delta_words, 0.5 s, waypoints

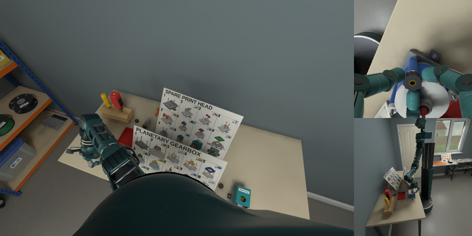R -375 767 282, 0 100 0, 36 0 93, 27, tips 0 -21 152, 19 11 152, -19 11 152. Base. Camera 861, 0 82 57, 100 0 0

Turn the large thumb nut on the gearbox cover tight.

R away 1 cw 38 close 20t500506499i492495498m507496498 B500500500
